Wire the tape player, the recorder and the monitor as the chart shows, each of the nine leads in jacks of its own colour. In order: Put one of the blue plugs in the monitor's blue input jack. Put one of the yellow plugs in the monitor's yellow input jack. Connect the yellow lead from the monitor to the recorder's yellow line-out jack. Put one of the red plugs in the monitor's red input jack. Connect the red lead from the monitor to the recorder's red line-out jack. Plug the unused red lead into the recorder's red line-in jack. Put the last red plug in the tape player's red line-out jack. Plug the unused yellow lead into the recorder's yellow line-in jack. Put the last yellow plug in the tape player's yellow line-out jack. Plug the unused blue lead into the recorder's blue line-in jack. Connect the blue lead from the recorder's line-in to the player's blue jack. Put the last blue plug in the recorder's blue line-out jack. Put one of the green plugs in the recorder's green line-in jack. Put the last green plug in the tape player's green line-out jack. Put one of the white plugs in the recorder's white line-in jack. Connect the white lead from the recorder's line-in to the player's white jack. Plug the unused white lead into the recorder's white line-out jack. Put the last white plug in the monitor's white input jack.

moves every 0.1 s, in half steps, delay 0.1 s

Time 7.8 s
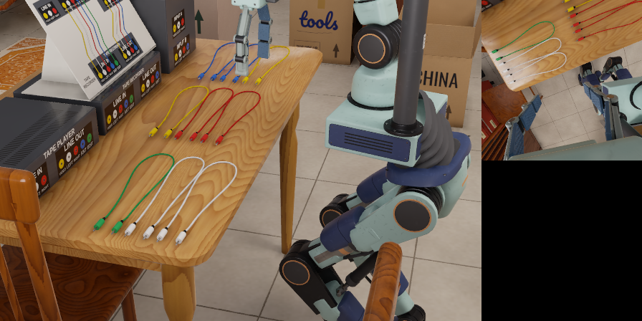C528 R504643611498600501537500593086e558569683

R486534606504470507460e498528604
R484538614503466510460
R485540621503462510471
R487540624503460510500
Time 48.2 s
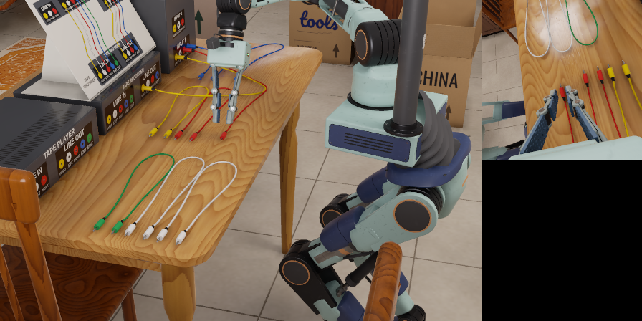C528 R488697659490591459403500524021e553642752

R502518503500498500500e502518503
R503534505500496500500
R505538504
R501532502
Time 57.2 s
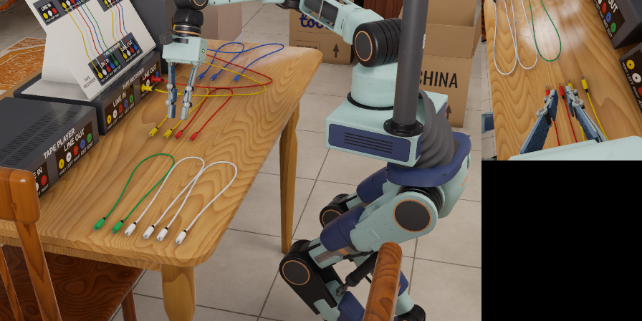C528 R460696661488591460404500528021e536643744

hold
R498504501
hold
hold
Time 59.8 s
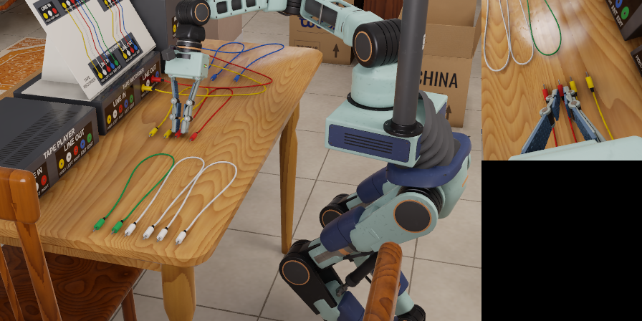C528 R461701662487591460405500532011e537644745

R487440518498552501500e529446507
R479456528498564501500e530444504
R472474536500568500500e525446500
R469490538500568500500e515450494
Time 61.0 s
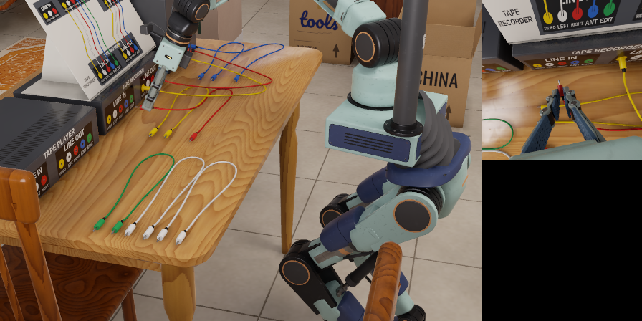C528 R438697679458591508518500598011e530618732

R464514509500522500500e466510476
R476508506500510500500
R487502505
hold
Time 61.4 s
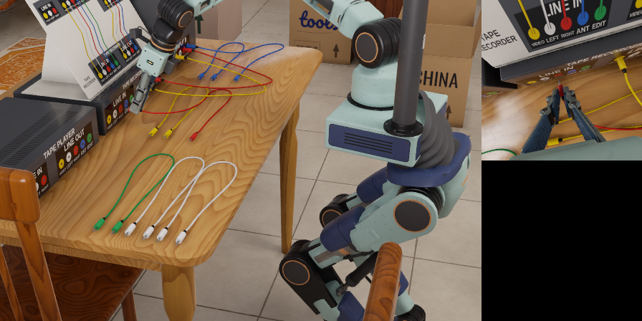C528 R432699680460591512528500596011e525619728

R498500501
hold
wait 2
R494500501
R489500504
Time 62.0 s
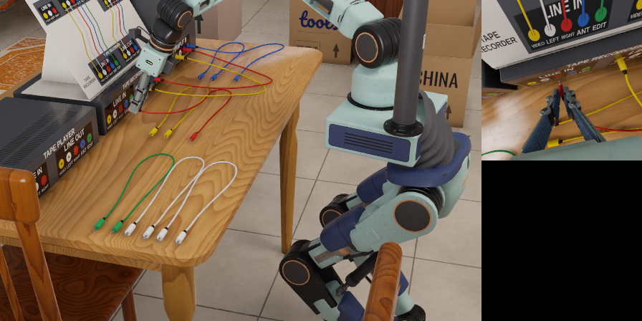C528 R431699680460591512528500596011e525619728

R489500504
R490500503
R489500501
R488500502
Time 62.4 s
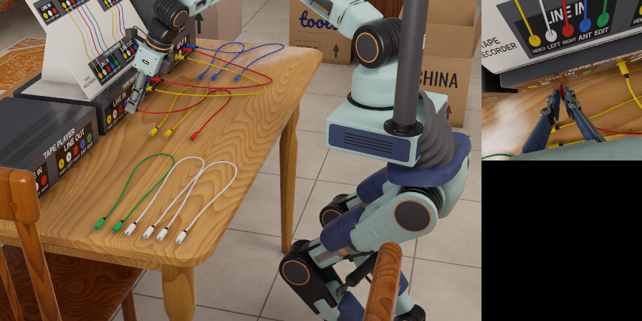C528 R429699681461591512528500596011e523620727

hold
hold
hold
R488498502
R481500506
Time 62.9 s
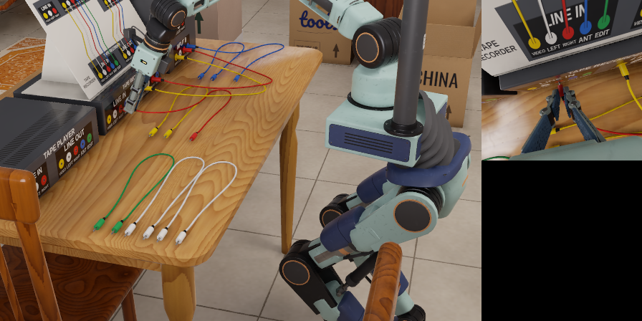C528 R428699682461591512528500596011e523620727

R479500507
R477500508
R479502507
hold
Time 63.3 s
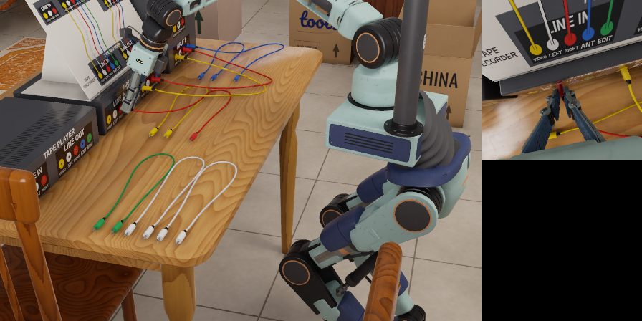C528 R426699682461592511528500596011e522621726

R492500502
R498500501e504504507
R503500501
R504500500
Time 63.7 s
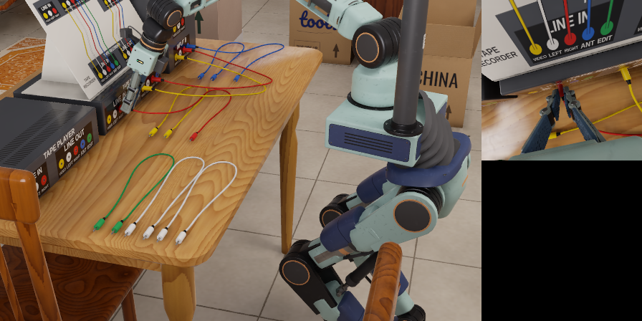C528 R426699682460591512528500596011e522621727

hold
hold
R504498500500500500510
hold
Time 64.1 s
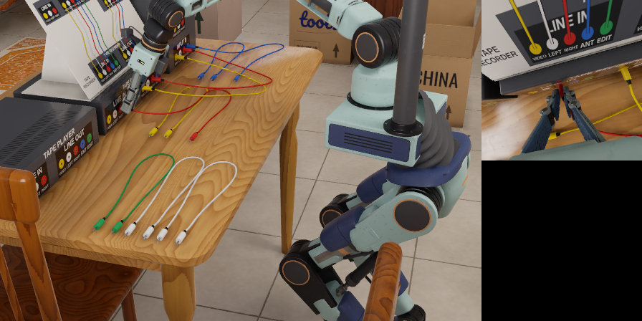C528 R426699682459591511528500596013e523621727

hold
hold
R510492494
R528472489
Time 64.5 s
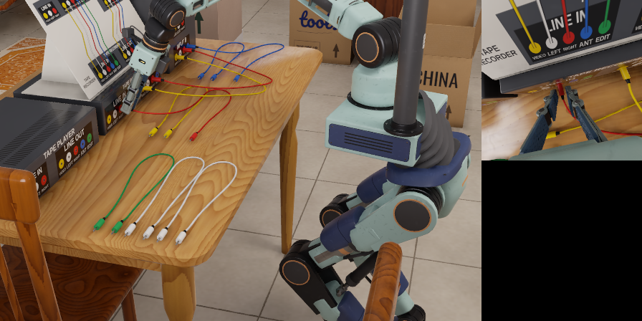C528 R427699682459591511528500596021e523621727

R548462480500486500500
R564464471502464499500e551482534
R567476467502444499500e556502547
R563486469499434498500e555518549
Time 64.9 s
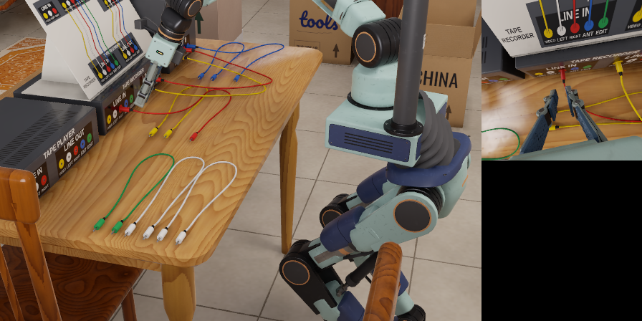C528 R440691676457590502504499600021e533616734

R555494472499430498500e548532549
R551500472499428498500e536546544
R546502472499428498500e525550536
R546504472500428500500e517554530
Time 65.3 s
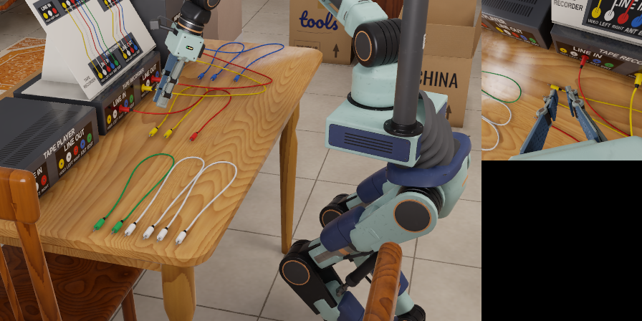C528 R452690670462591480453500588021e542625743

R545504470500428500500e507552521
R547508469501430497500e497554515
R547512469501432497500e489552509
R548516467499436498500e486546503
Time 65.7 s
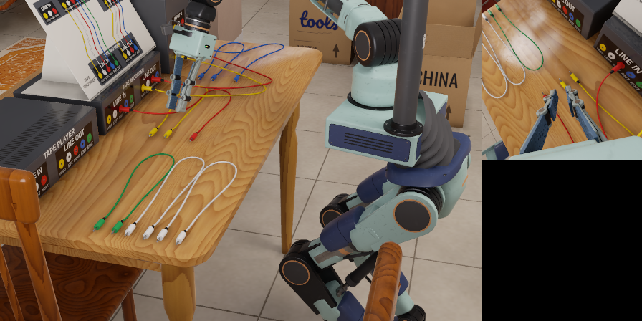C528 R462692663477591465415500553021e542636747

R543520469500450500500e486536499
R535522476500468500500
R523520485500484500500
R510514494
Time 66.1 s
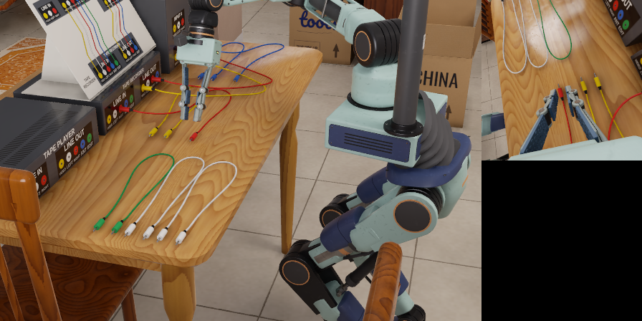C528 R469696658487591459404499529021e541642747

R502508499
R500504500
R500502500
hold
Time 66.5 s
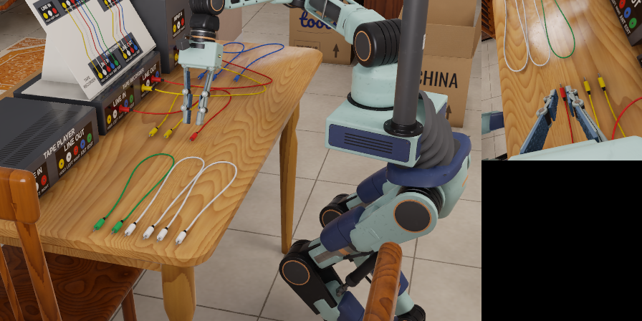C528 R470697658487591459404499528021e541642747

hold
R501518502501498497500
R503534505
R502538503
R503532501e498522501
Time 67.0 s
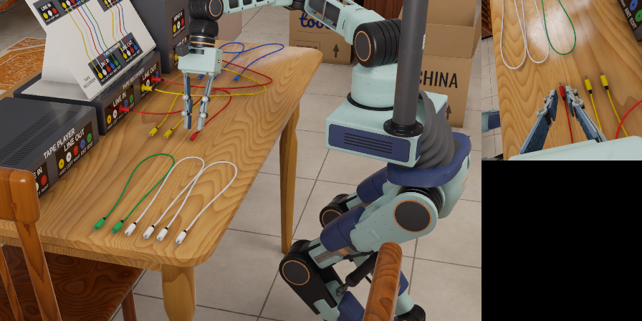C528 R470702659489591460404501527021e540643747

R500524500
R500518500
hold
R500508500
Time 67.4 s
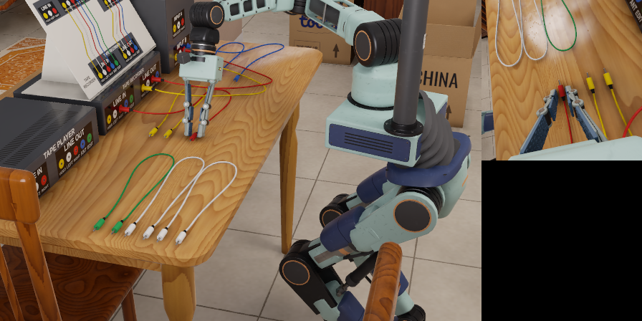C528 R470705658489591459404500528021e541647748

R500508500502500499490
R500508500502500499490
R500508500502500499490
R500508500499500498494
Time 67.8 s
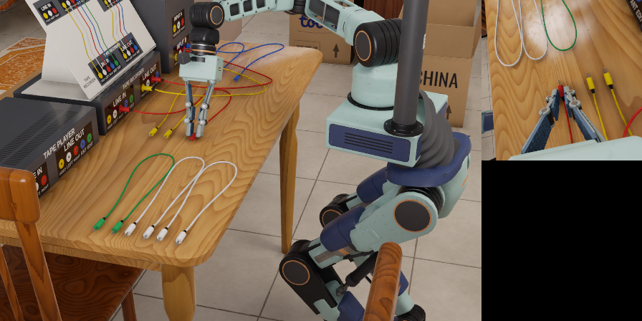C528 R470706658489591460404500527012e540646747

R500506500499500498494
R500506500500500500494
hold
hold
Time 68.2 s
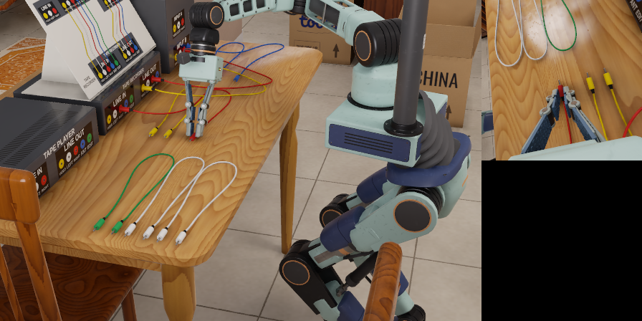C528 R470706658489591459404500527011e540647748

hold
hold
R499478498502504499500
R496448493502510499500
R479424475500530500500e486444483
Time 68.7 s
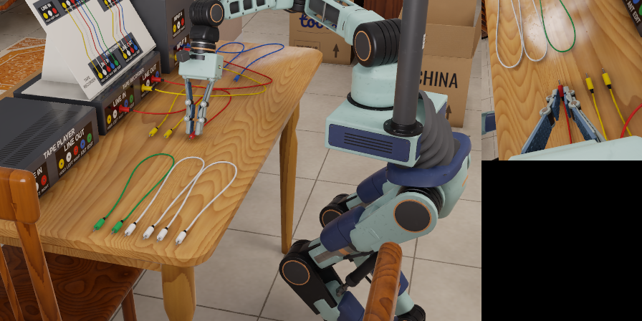C528 R470700658487591461405500531011e540642747

R459420454498552501500e470428466
R439444436498564501500e453418448
R429472423498568501500e438420429
R427494422499570503500e430430415
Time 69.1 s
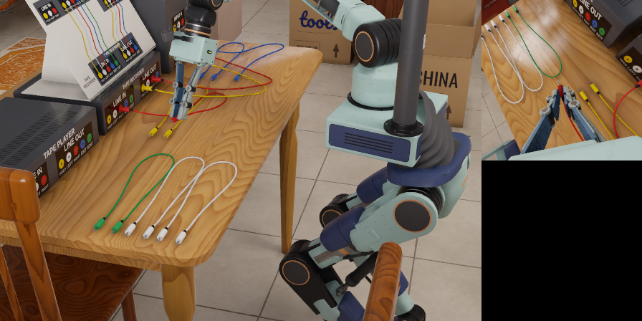C528 R458689645473591470427501568011e530626736

R428498421499572503500e427438401
R429502423499570503500e429446389
R427506426499570503500e429460377
R416512432499572503500e428482366
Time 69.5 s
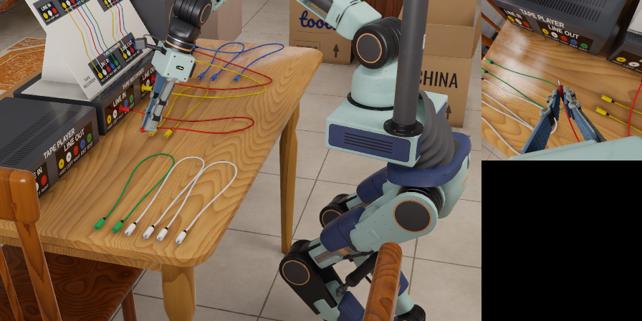C528 R444689631462591485465500594011e518616719

R408520441499572503500e430506363
R403532462499566503500e440528376
R406540484501556502500e452542397
R425538501501536502500e467542432
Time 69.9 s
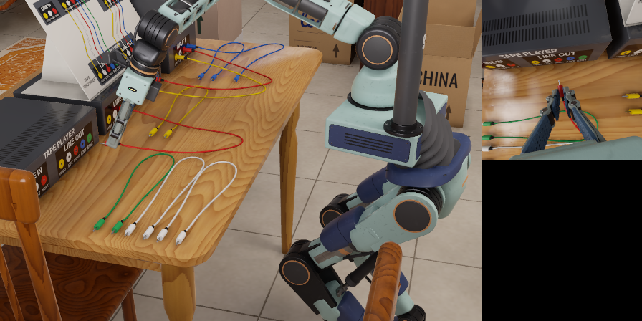C528 R422695620460591508520500598011e501620685

R450530509502518503500
R472518511500508504500
R486508508
R494500506500500500500
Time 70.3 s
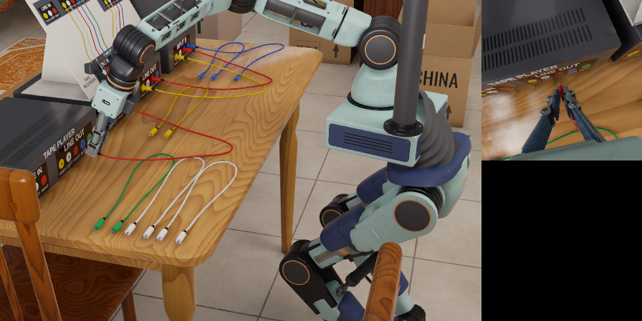C528 R414699621459590512528500596011e498623680

hold
hold
R500502500
hold
hold
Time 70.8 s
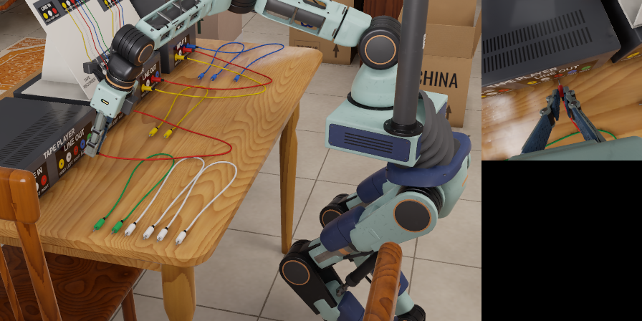C528 R414699622459591512528500596011e498624680

R493500504
R486500508
R486502508501500497500
R489500504
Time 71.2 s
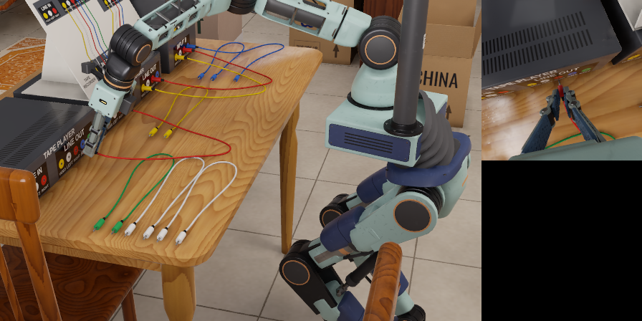C528 R412699623460591512528500596011e498625679

R490500503
R490500503
hold
R495500503499500503500
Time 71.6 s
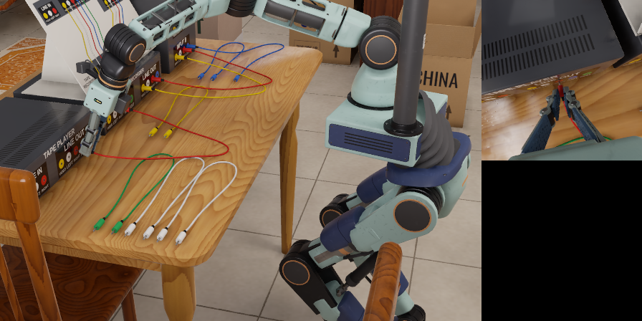C528 R410699623461591512528499596011e497625678

hold
hold
R489500504
R481500506
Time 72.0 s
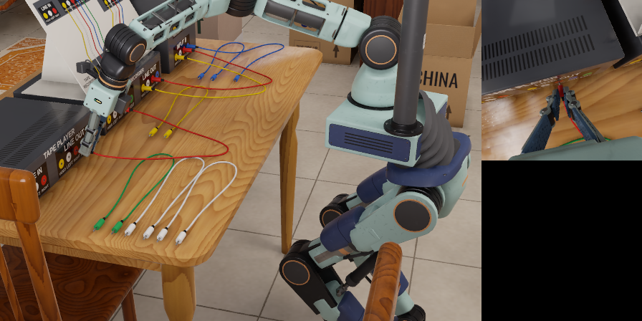C528 R410699623460591512528500596011e497625678

R476500506
R476500506
R479502507
hold
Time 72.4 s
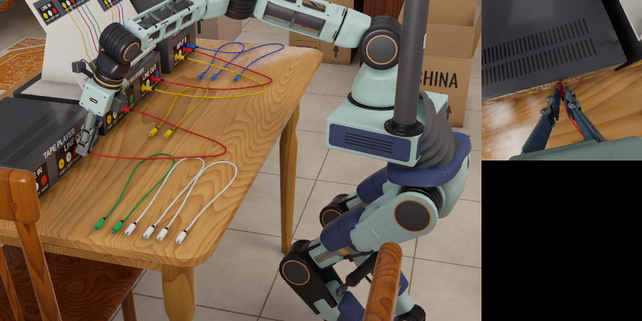C528 R408699624461591512528499596011e497627676

R492500502
R498500501
R502500499e499502507
R504500500
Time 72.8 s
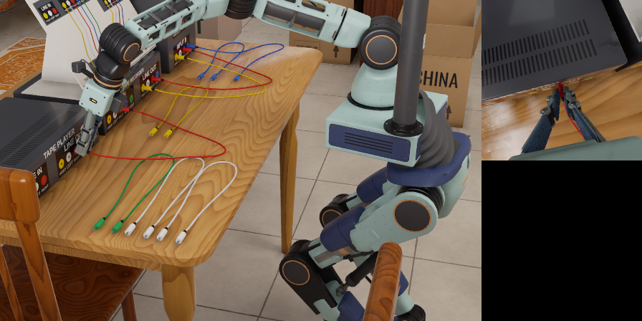C528 R408699624460591512528500596011e497626678

hold
hold
R503500498501500497510
hold
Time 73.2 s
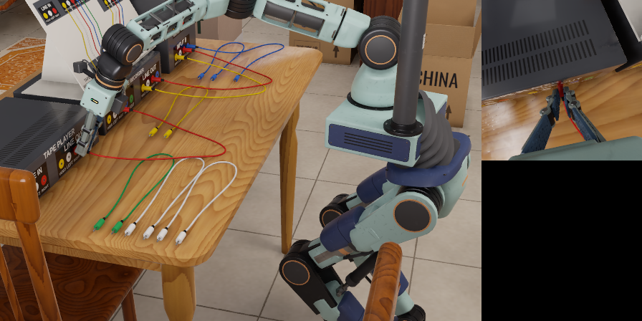C528 R408699624459591512528500596011e497627678

R502500499500500500500
hold
R503496501
R518482499
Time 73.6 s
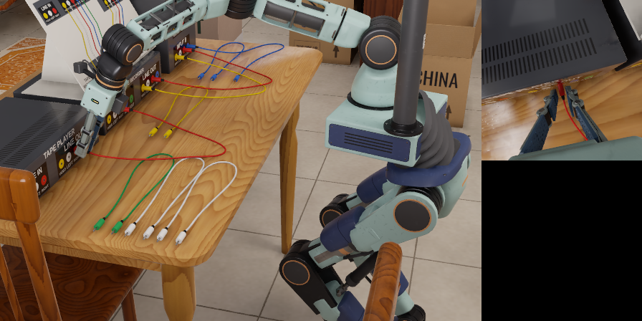C528 R409699624460591512527500596021e497626678

R533466502500498500500
R549462518500480500500
R556468540500462500500e539462599
R553478555500448500500e545480617
